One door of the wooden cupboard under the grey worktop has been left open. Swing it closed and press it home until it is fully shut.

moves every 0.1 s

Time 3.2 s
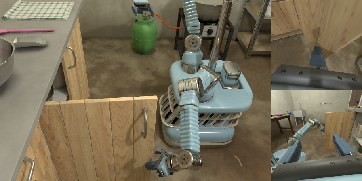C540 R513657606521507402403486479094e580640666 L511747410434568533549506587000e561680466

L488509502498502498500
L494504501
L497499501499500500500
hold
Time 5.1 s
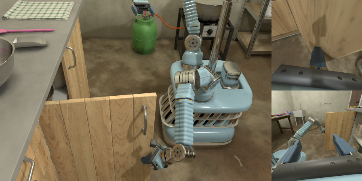C540 R513657606521507402403486478094e580640666 L508749421434569531549507587000e557674472

L494498542500498501500
L491498548500498501500
L487497551500498501500e503470528
L483497552500498501500e504473528
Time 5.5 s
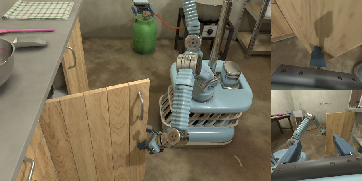C540 R513657606521507402403486478094e580640666 L503749441432568528546509589000e558660483

L480498552500498501500e506477525
L478498550500498501500e507481521
L475498548500498501500e504485519
L472498547499498501500
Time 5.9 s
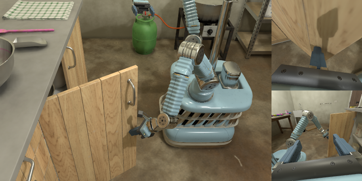C540 R513657606521507402403486478094e580640666 L492749462430567526542510590000e561652493

L470498544499499501500
L467498543500499501500
L464498540500498501500
L462498539499498502500
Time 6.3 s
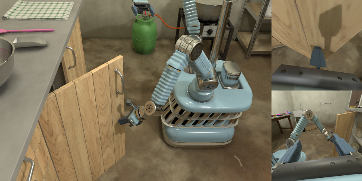C540 R513657606521507402403486478094e580640666 L477749480429566523540511591000e559649500

L460498536499498502500
L457498533
L455498531500498501500e475510520
L454498528499498501500
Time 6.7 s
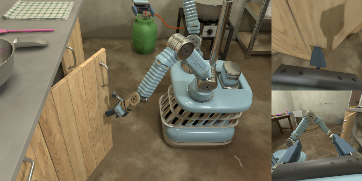C540 R513657606521507402403487479094e580640666 L459749494427565521537512592000e551652507

L455498524499498502500
L456498520
L458498516499499501500
L460498512499498501500
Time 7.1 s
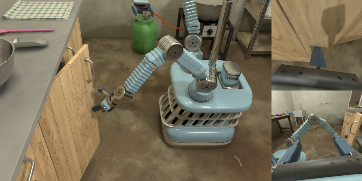C540 R513657606521507402403486479094e580640666 L440749502426565519536514592000e541658514

L463497509
L466497507
L470498505499499501500
L473498504
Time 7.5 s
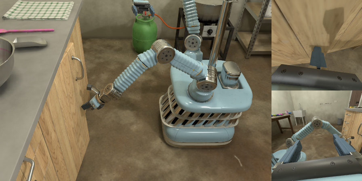C540 R513657606521507402403486479094e580640666 L426749505425564517534515593000e533665518

L476498503
L479498501500499501500
L483498500
L486498500
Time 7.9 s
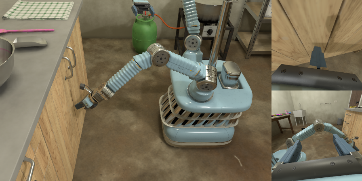C540 R513657606521507402403486479094e580640666 L417749506425564516533515593000e527672521

L490498500
L493498500
hold
L499498500
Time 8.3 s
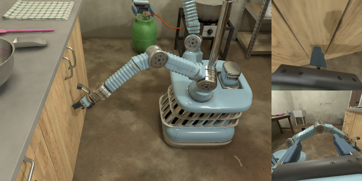C540 R513657606521507402403486479094e580640666 L414749506425564516533515593000e525675522

hold
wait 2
L499498500
L497498500
L496498500
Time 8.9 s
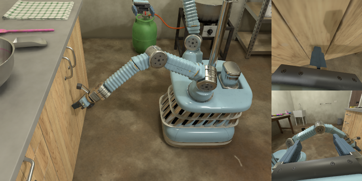C540 R513657606521507402403486478094e580640666 L413749506425564516533515593000e525676522

L496499500
L496499499
L495498499
L500499500
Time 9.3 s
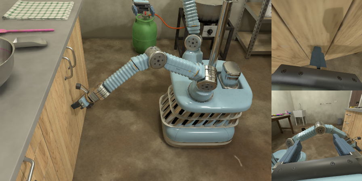C540 R513657606521507402403486478094e580640666 L413749506425564517534515593000e524677522

hold
hold
hold
hold
hold
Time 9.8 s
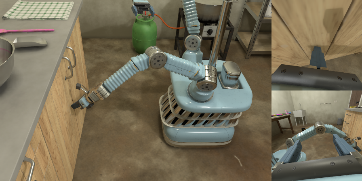C540 R513657606521507402403486479094e580640666 L413749506425564516533515593000e525677522

L513497495499500501540
L528496491499500501540
L542493487500499500540
L548490487501500500540
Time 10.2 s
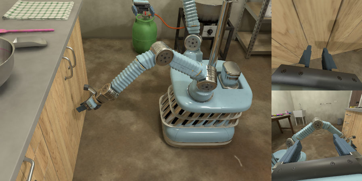C540 R513657606521507402403486478094e580640666 L426748502424563515532516593040e531668517

L547487488500500500540e530469486
L542486489500500499540e527474492
L532487492500501499532
L522489495
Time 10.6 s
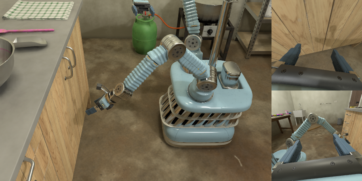C540 R513657606521507402403486478094e580640666 L441742498424563516533516593094e543656512

L511494498
L504497500
hold
hold
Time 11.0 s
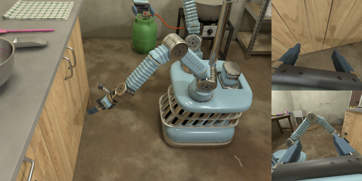C540 R513657606521507402403486478094e580640666 L443742497425564516533516593094e545654511

L501498500
hold
hold
hold
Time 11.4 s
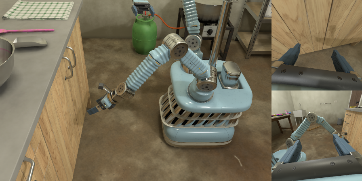C540 R513657606521507402403486478094e580640666 L443742497425564516533516593094e546654511

hold
hold
hold
hold
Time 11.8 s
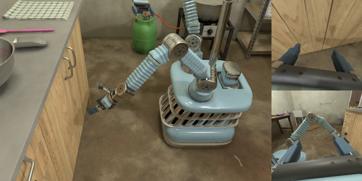C540 R513657606521507402403486478094e580640666 L443742497425564516533516593094e546654511

done
